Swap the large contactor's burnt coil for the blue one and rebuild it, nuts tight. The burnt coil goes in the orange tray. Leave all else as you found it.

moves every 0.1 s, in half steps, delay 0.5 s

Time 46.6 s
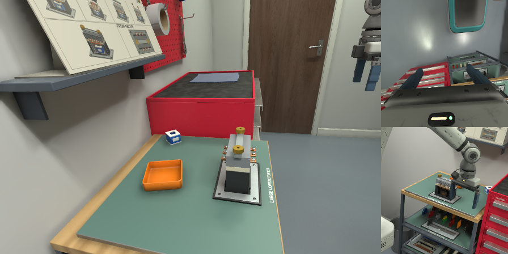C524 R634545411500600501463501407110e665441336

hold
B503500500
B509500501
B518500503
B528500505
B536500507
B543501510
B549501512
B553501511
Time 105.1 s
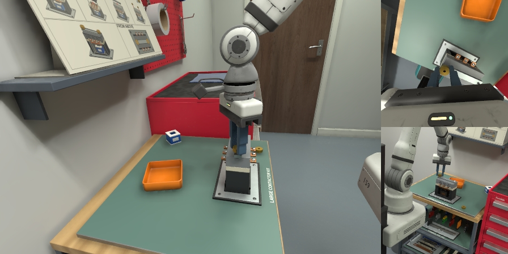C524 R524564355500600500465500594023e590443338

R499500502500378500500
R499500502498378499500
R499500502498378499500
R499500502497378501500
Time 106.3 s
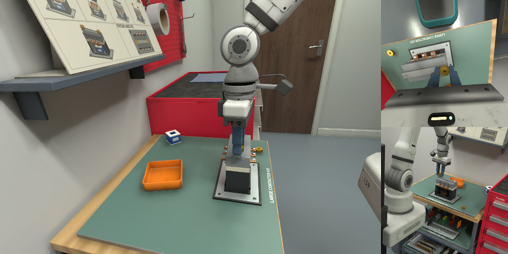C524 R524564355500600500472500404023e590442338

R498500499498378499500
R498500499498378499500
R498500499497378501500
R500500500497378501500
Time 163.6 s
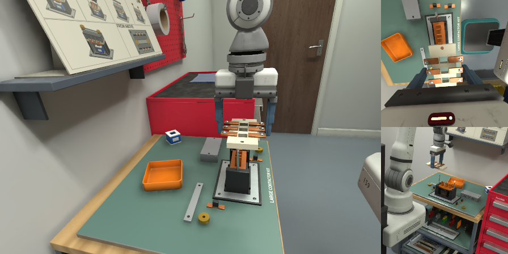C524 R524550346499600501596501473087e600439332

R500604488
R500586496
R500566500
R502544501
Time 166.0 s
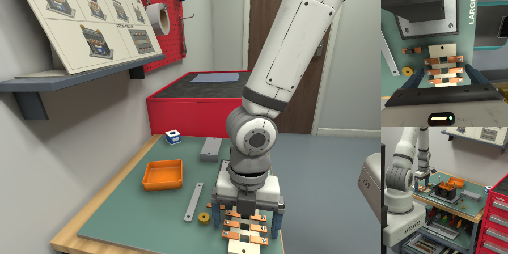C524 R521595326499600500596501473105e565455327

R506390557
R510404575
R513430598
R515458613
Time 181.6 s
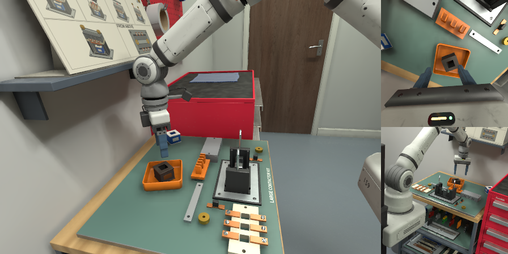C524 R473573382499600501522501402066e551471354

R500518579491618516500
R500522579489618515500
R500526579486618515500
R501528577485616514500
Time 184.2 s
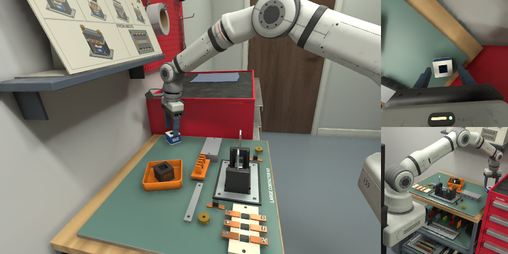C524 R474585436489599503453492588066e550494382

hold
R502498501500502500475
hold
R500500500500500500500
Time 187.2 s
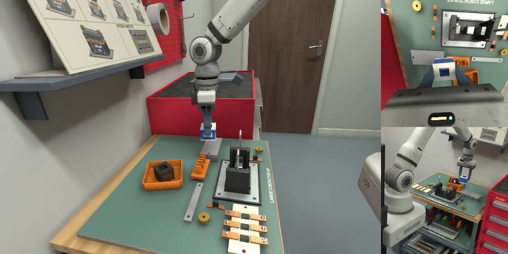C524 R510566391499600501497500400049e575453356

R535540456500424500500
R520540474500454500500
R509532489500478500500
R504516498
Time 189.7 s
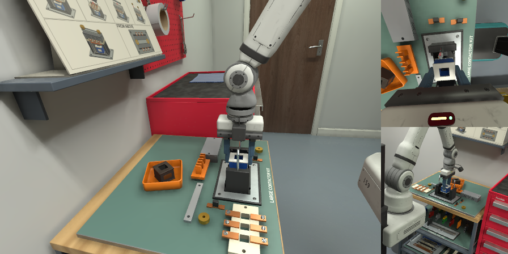C524 R527582369499600500596501473049e578449347

hold
hold
R500500500500500500516
hold
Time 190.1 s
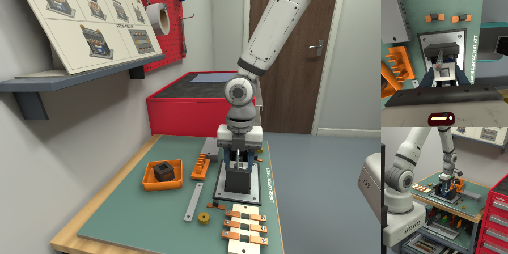C524 R527589369499600500596501473049e574452349

hold
hold
hold
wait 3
R501490498500500500490
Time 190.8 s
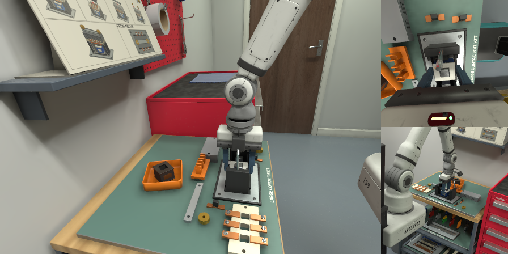C524 R527589369499600501596501473060e574452349

R500476500
R497460501
R490452506
R463456516
R436468530
R412486539
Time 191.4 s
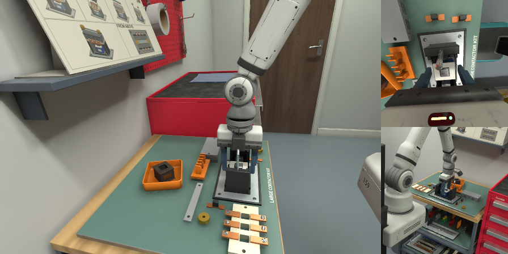C524 R527588369499600500596501473065e574452349

R406498542
R413510537
R432518530
R458522520
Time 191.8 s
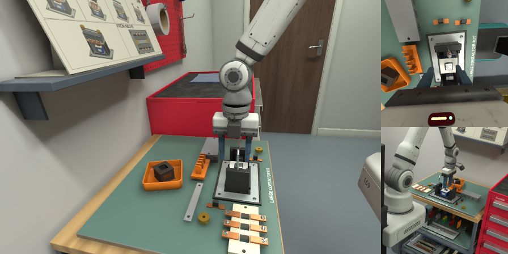C524 R523579370499600501596501473055e578449347

R480518511
R494510503
hold
hold
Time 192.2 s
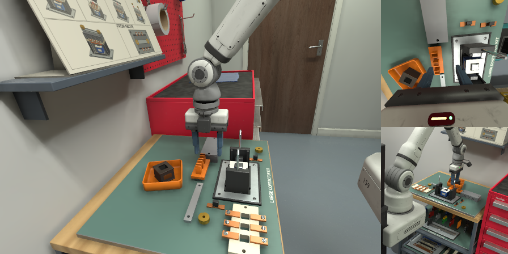C524 R505579378500600500596500473055e569455351

hold
hold
R500514500
R500530500
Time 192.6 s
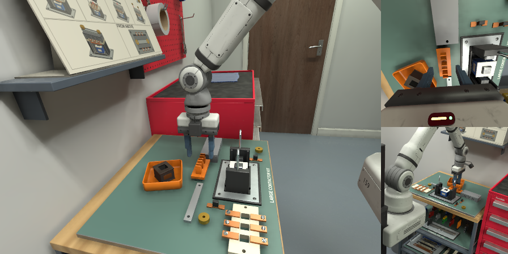C524 R501582380499600500596501473055e564460354

R500550500
R500558500
R500550500
R500534500
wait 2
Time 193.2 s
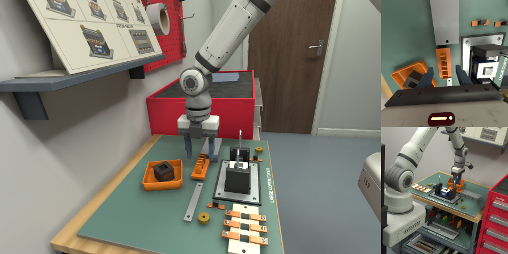C524 R501585380499600501596501473055e562461354

R500500500
R500500500500500500477
hold
hold
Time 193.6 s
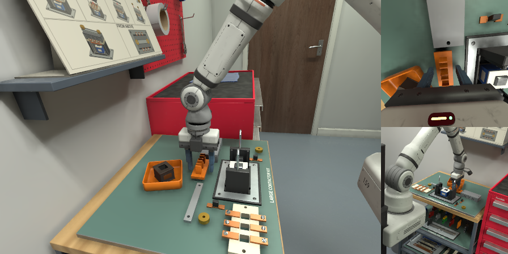C524 R501594380499600500596501473055e558466356

hold
hold
hold
hold
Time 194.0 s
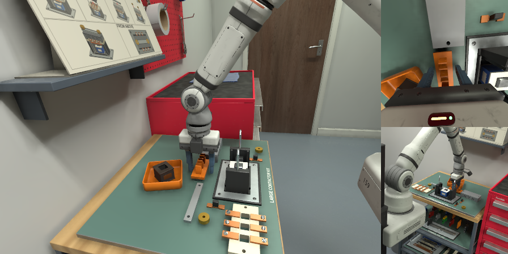C524 R501595380499600500596501473050e557466356

hold
R500484500
R500464500
R503428499
R509398496
R522376490
R541372482
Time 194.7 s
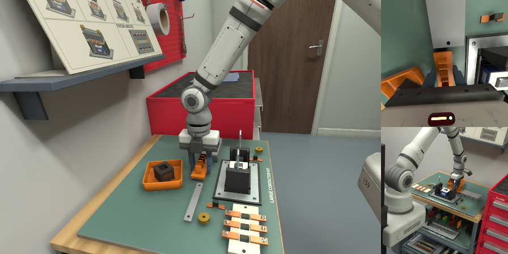C524 R501595380499600500596501473039e557466356

R565388471
R587412463
R593446459
R588476461
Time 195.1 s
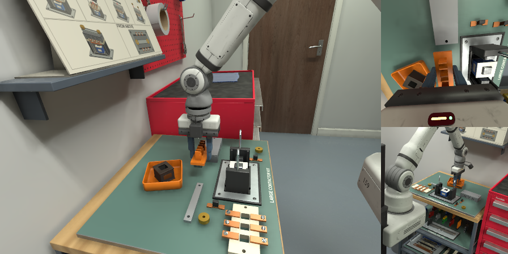C524 R502580380499600501596501473039e564460354

R563500472
R538510483
R516508493
hold
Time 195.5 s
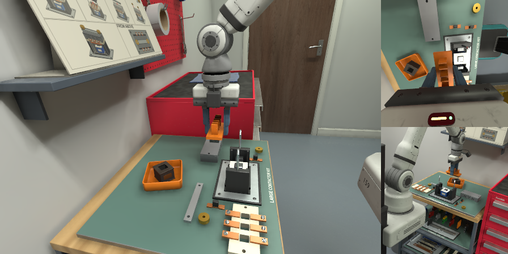C524 R516559374499600501596502472039e582447346

hold
hold
hold
hold
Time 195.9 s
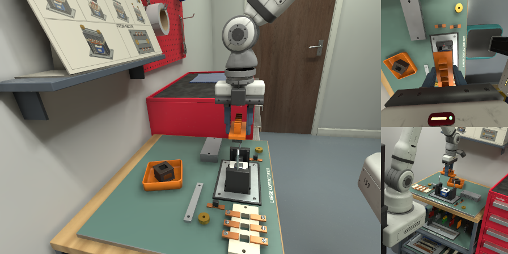C524 R527559369499600501596501473039e593442341

hold
R503508499
R503520499
R503542499
R500556500
R500564500
R500562500
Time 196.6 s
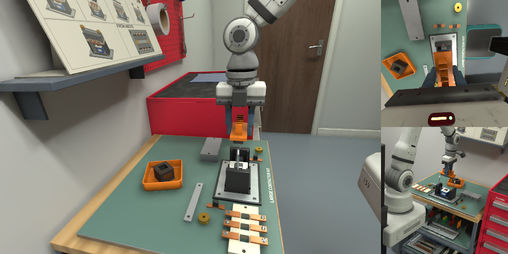C524 R527559369499600501596501473039e593442341

R503550499
R501538498
R500524500
R500520500
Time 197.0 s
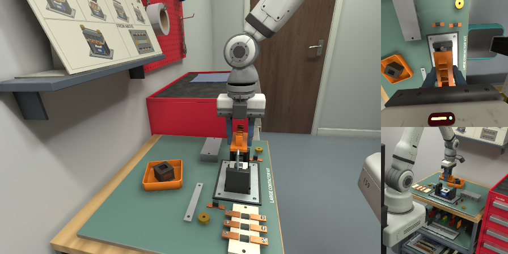C524 R527569369499600500596501473039e589443343

R500516500
R501514498
hold
R502502501
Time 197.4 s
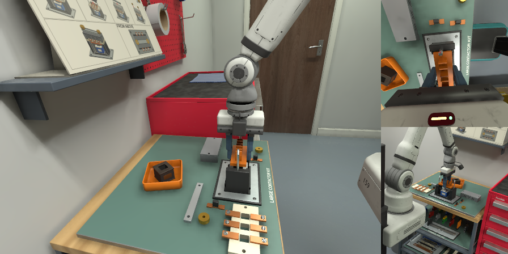C524 R527579368499600500596501473039e582447346

hold
hold
R500500500
hold
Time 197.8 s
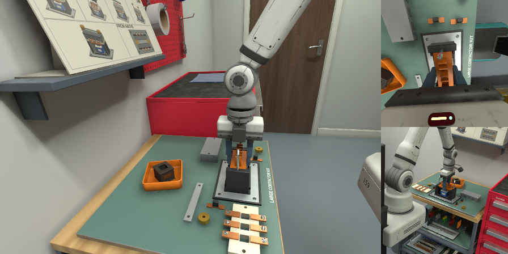C524 R527582368499600500596501473039e579449347

hold
R500500500500500500516
hold
hold
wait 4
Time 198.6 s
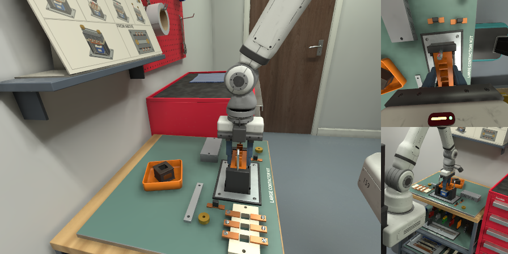C524 R527582369499600501596501473039e579449347

hold
R501486498500500500540
R499466497500500500540
R499434490500500500540
R497410477500500500539
R492400449
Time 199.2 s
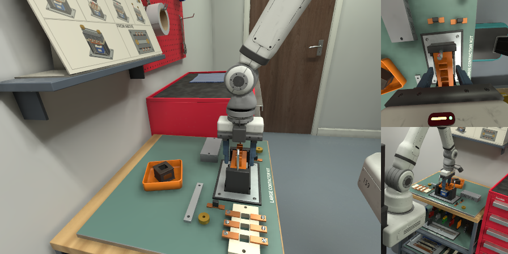C524 R527582369499600500596501473055e579449347

R488408421
R484442393
R483478379
R484524377
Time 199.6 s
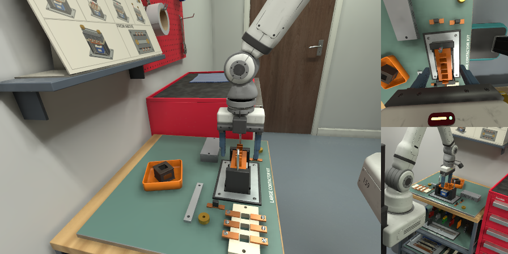C524 R527573367499600500596501473080e583446345

R487560388
R490594411
R490610434
R495610460
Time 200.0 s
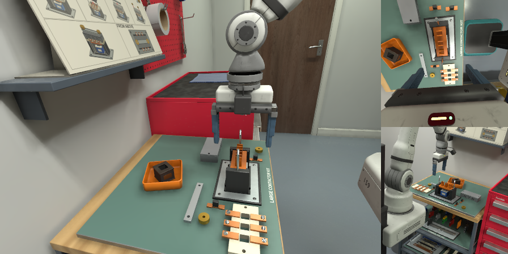C524 R525558351499600501596501473105e595441336

R498596480
R500570493
R501544498
R502520501
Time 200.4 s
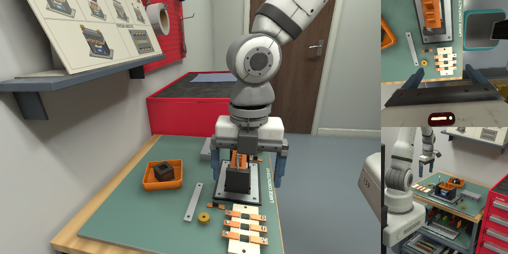C524 R522570330499600501596501473105e588443330

R502506501
hold
hold
hold
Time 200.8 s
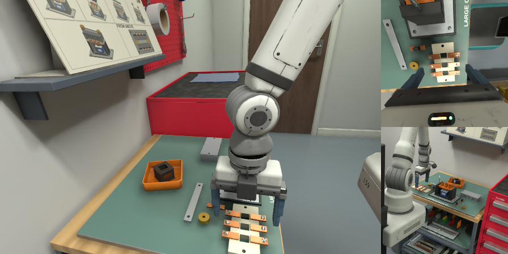C524 R521588326499600500596501473105e572450327

R500514500
R500526500
R500532500
R500526500
R500516500
hold
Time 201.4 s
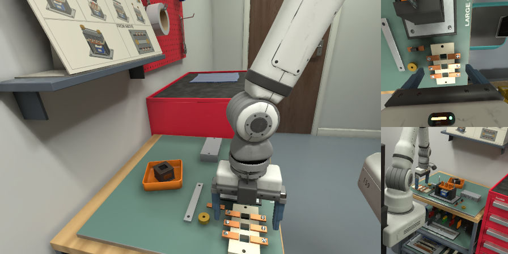C524 R522589326499600500596501473105e570451327

hold
R502498501500500500475
hold
hold
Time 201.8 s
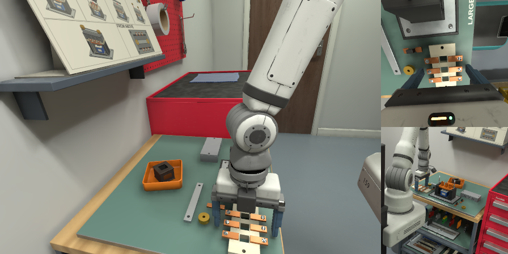C524 R521595326499600500596501473105e566454327

hold
hold
hold
hold
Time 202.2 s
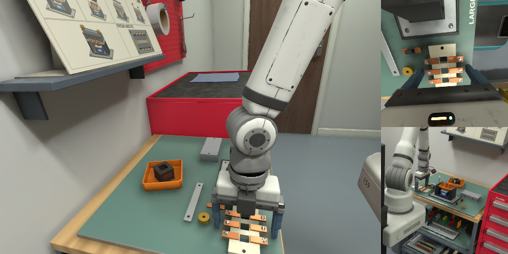C524 R521595326499600500596501473105e565455327

R500500500500500500491
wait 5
R500484500
R500466500
R499434502
R500408504
R501386514
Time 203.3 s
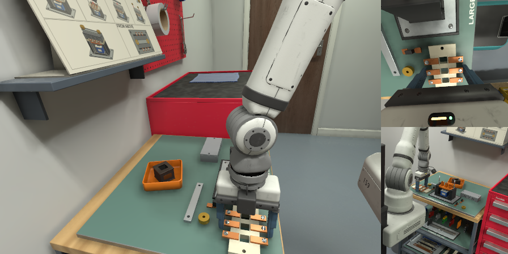C524 R521595326499600500596501473087e565455327

R503378523
R505376540
R506384557
R510406582
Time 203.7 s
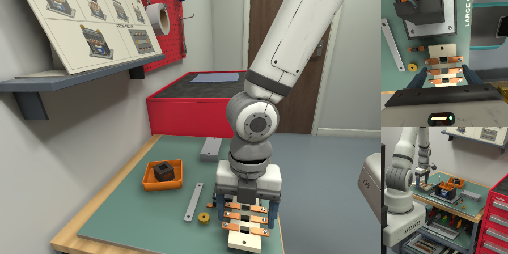C524 R521587326499600500596501473087e570451327

R512434602
R515472617
R517504621
R516528607
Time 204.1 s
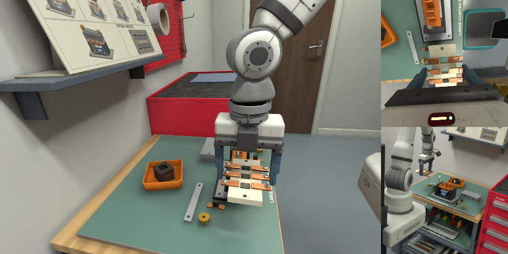C524 R522563332499600500596501473087e589442329

R513538584
R507536555
R505528531
R502514513
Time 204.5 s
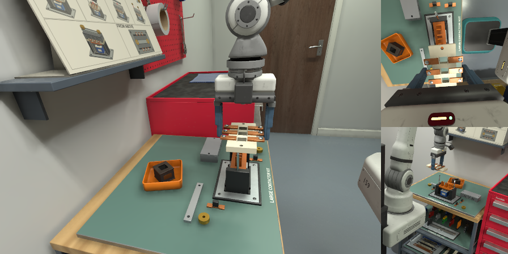C524 R525552352499600500596501473087e599439334

hold
hold
hold
hold
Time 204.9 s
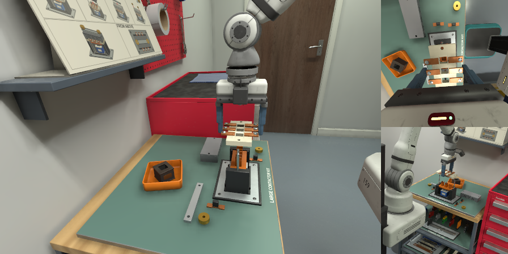C524 R527558368499600500596501472087e595441340

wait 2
R499506502
R499512502
R499518502
R500520500
R503534499
R500548500
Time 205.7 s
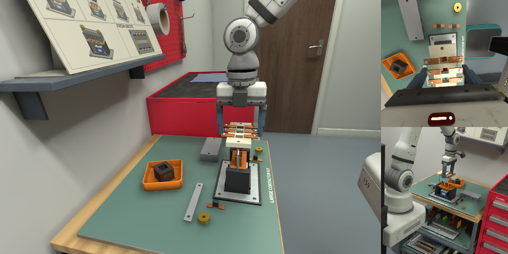C524 R527560368499600501596501473087e594442341

R500556500
R500552500
R501540498
R500526500
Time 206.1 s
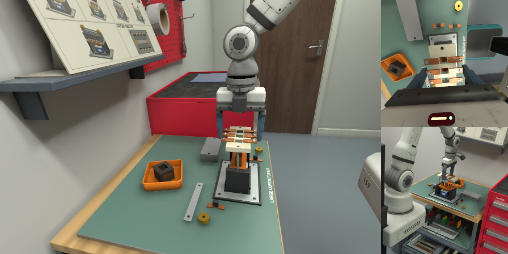C524 R527564369499600500596501473087e591442342

R500510500
hold
hold
hold
